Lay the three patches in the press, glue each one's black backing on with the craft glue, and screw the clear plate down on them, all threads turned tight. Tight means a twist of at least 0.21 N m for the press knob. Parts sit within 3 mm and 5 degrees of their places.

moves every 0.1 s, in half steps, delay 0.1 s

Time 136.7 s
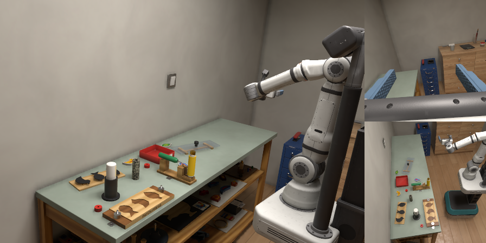C518 R616576650556508583582506444110e644532542

hold
B503500502
B512500506
B524500514
B535501522
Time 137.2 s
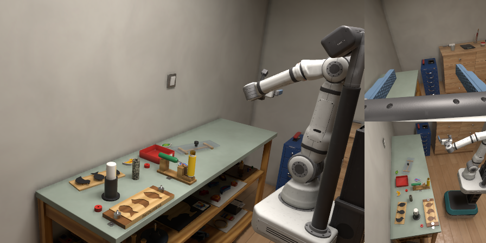C518 R615576652556508583583506444110e642532543

R494502503 B543501530
B548501535
B550502538
B548502539
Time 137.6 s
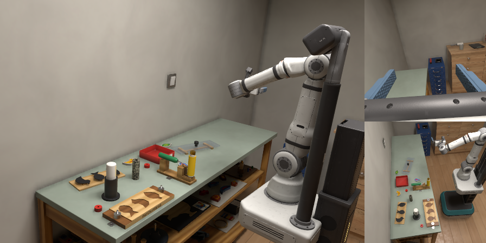C518 R595576661551508585585506448110e630532553

B543502536
B533502530
B521503521
B509503511
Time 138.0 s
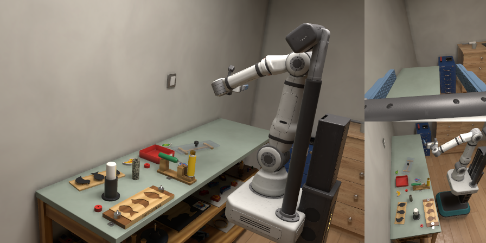C518 R575576669545508589589506455110e617532564

hold
hold
hold
R497502503 B500500500
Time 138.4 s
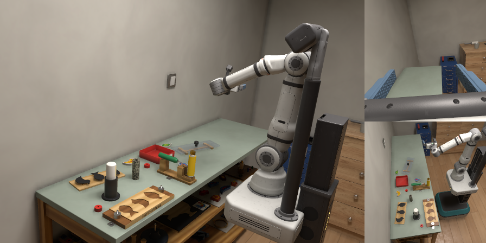C518 R573576669544508589589506455110e615532566

R490510507497496500500
R480524517493492498500
R461550532480486491500
R444572546469480485500
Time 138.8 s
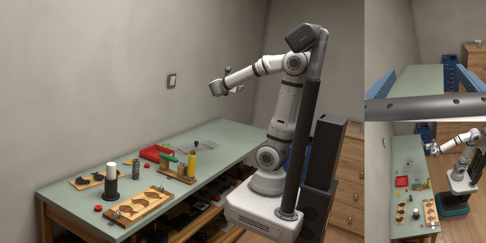C518 R571579671541510591591504458110e614532567

R427594557459472481500
R417606564456468481500
R414612567456466481500
R411614567458466485500
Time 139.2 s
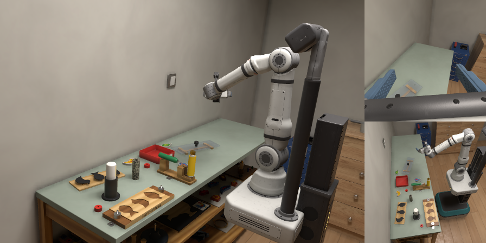C518 R556598683527531591596483478110e603532575

R411614567462464490500
R410612565463462494500
R411612564465462495500
R411612564467462498500
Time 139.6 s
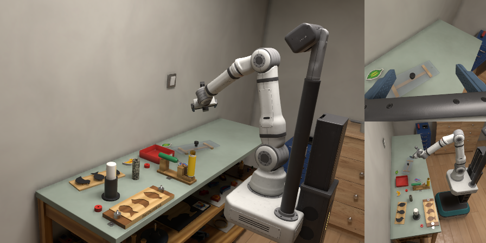C518 R539621696508553584596474507110e589535590

R411610564472460502500
R410610565474460505500
R409608564479458507500
R409608564480458508500
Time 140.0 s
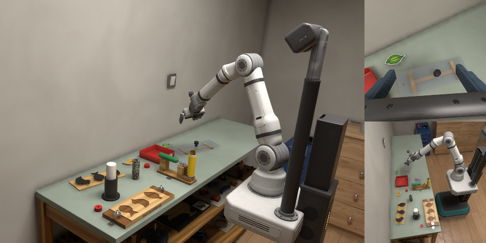C518 R521643709487569572591480536110e576543608

R410606562484458513500
R413602563487458515500
R419594557491460514500
R426578553496464515500
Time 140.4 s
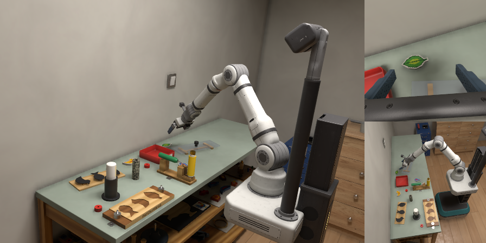C518 R504665721462573557578492562110e567558628

R439560543500472514500
R451548536503478514500
R466532525501484510500
R477520517501490507500
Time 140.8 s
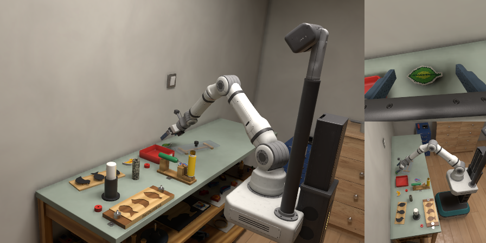C518 R493678729446569548566499576110e562573641

R490508507
R497502503
hold
hold
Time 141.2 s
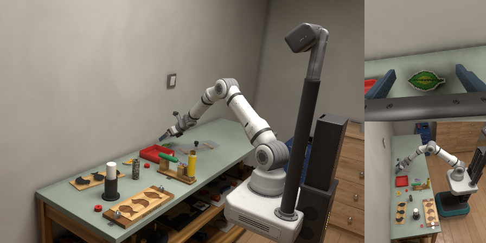C518 R491679731443568546563500577110e561577644

hold
R499508499
R497518500
R496534499499500501500
R496542499
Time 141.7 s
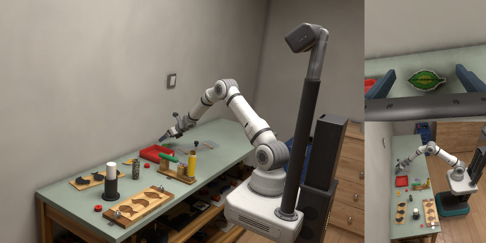C518 R491682731443568547563500577110e561578644

R496544499
R497536500
R499522499
R500510500499498501477
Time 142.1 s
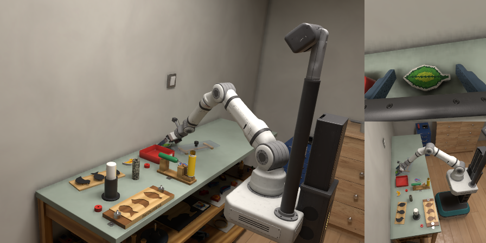C518 R490690731443568546564501577110e559584647

R500502500
R501504501500500500500
hold
hold
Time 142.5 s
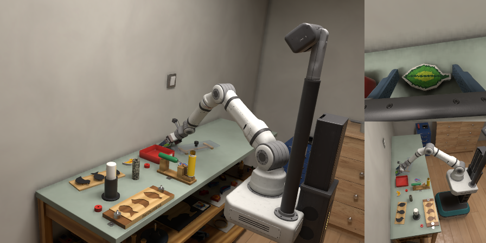C518 R490691731443568546563501578093e559585647

hold
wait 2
R500492500
R500480497
R500460486499506501500
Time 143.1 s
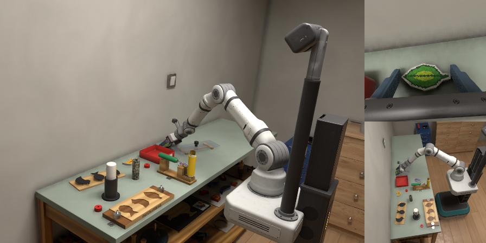C518 R490691731443568546563501577090e559585647

R499446470496510501500
R498434443490518498500
R498432418486524497500
R497440391483530494500
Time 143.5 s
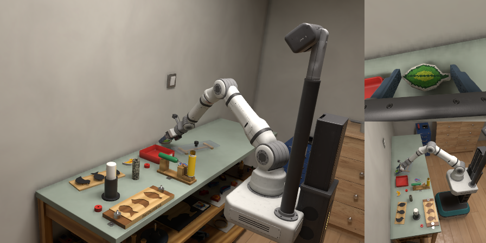C518 R490681725446569547568504573090e559576641

R496452373480532494500
R496462361480536494500
R496466356483538494500
R498470354486538494500
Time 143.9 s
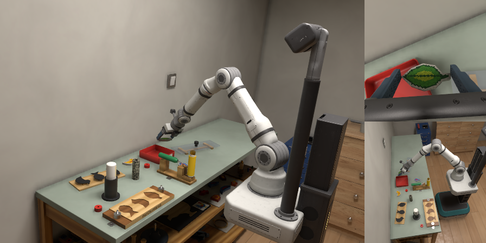C518 R488670702459577549583509556090e558560624

R496470353487536496500
R496470356489536497500
R495468354492534497500
R495472354494534497500
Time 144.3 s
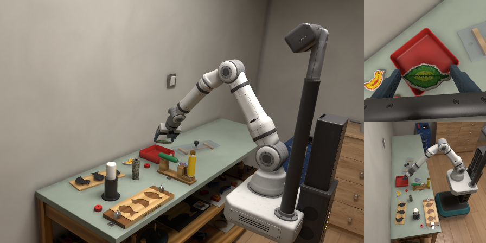C518 R487664673474582550594511532090e558550605

R495476354496532496500
R495486354497532494500
R493496356499532493500
R493510356500530492500
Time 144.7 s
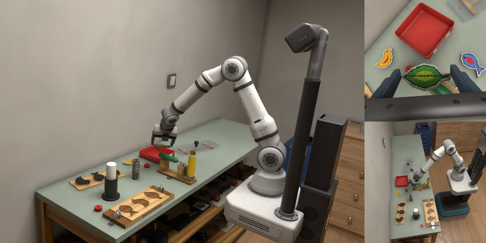C518 R486659645487584552599509510090e558546590

R495522357503528492500
R495532357507528490500
R495536357510530490500
R492536357513528490500
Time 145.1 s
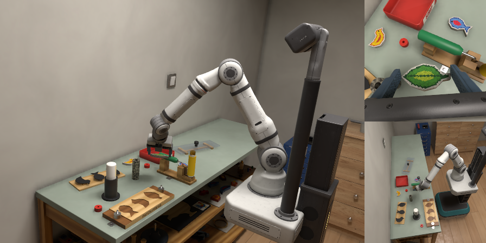C518 R485662616503583556599503490090e550549577

R495536360516526490500
R495542366519522490500
R495548377520520492500
R496554398517518495500
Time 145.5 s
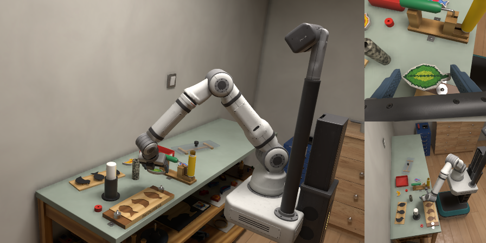C518 R484669589519576562596499472090e538559562

R498552424513518499500
R501544455507512499500
R499530479503508500500
R500516494
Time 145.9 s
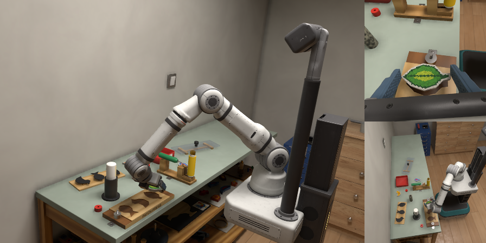C518 R483679572529569567592500461090e529572550

hold
hold
hold
R499510501
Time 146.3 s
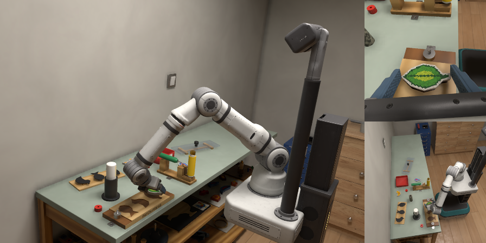C518 R483681571530569566591500459090e528574550

R499518504499500501500
R499522504
R500516503
R500514500
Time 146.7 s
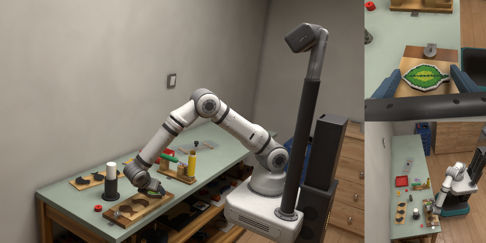C518 R483685572529569566591500459090e527575550

R499512499
R500508500
R500504500
hold
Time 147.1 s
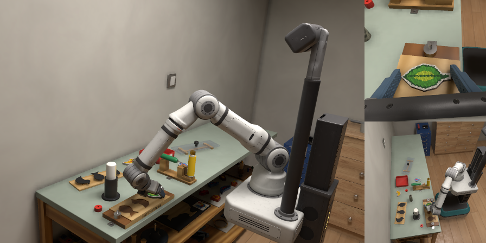C518 R483687572529569566591500459090e526577550

hold
R500502500500500500509
hold
hold
hold
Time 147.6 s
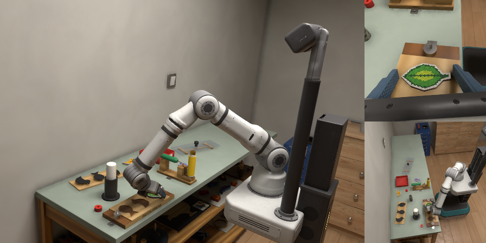C518 R482687572529569566591500459099e526577549

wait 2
R501492501
R501482501500500500473
R504466504496506501500
R508456509490516504500
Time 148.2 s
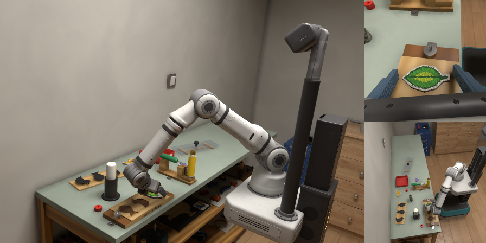C518 R483685572529569566591500459099e526576550

R515448521481534510500
R522448531474552514500
R531450540466572519500
R533454543462588521500
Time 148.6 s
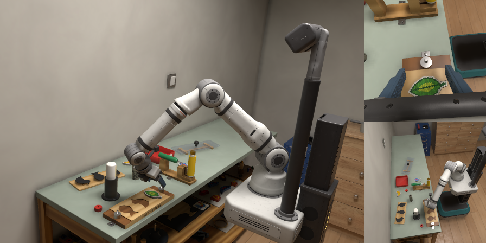C518 R486675576539580546577499436071e531567558

R532454547459596521500
R528454548459598521500
R525452548460598519500
R523450547463598516500
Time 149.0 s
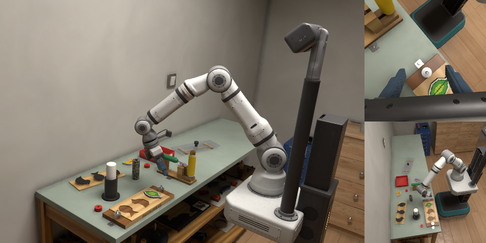C518 R492666586539592494523484404071e541556578

R519450548464598515500
R516448551464600515500
R516446554464600515500
R513446557463598514500
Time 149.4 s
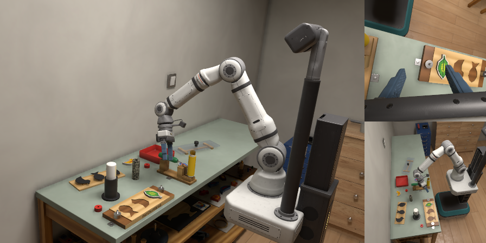C518 R496655596509588453461460417071e556547592

R511446560464596512500
R509446564464596512500
R512452567464596512500
R515462569462594509500
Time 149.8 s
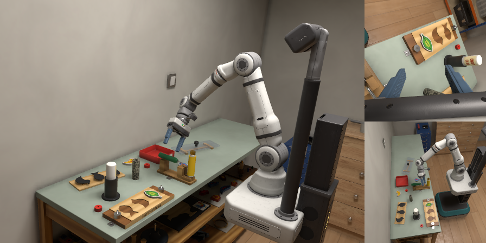C518 R499645609464573442426440470071e573541598

R513476574460590508500
R515488575458588505500
R516504577458586502500
R519520577456584501500
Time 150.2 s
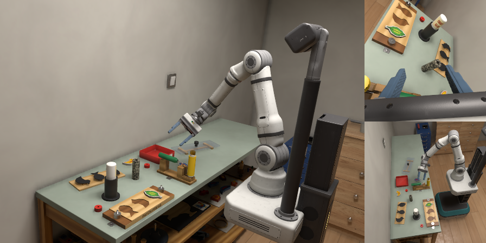C518 R502640624428556459431438536071e583538599

R522538579455582499500
R524554580452580497500
R526570581452576494500
R526584578452574491500
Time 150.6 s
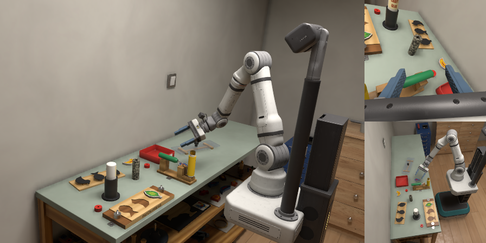C518 R508649639413548488465458584071e584540605

R527598577454574487500
R529606573454570484500
R526604561462560487500
R521594550472546491500
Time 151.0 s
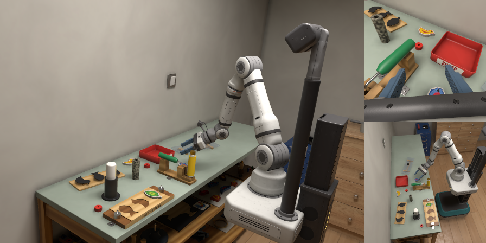C518 R514669654418556513509490599071e579547617

R514570534485530496500
R508544523492518497500
R504520510
hold
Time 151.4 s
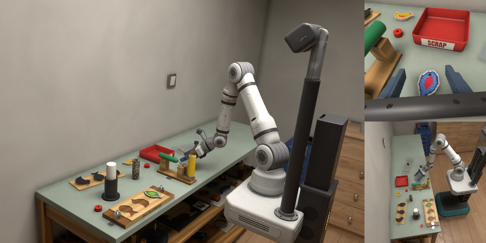C518 R517682660424560523529501596071e573555627

R500500500
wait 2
R503512500
R503526500499502499500
R504538501497502497500
